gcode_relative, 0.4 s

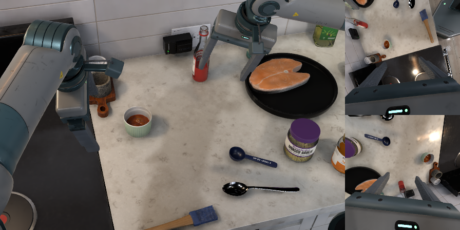R 482 -528 212, 30 -11 -95, 89 38 24, 92. L 626 -210 252, 7 -31 -95, -56 78 -29, 115. Camera 174 280 954, 33 -60 -73, -87 -50 2

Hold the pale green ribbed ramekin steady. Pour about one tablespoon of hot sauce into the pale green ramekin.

T1 G91 G1 X20.4 Y-32.1 Z-21.8 A11.0 B-8.8 C-26.5 S92.0
T2 G91 G1 X4.9 Y-35.8 Z-38.2 A-8.1 B5.0 C13.1 S115.0
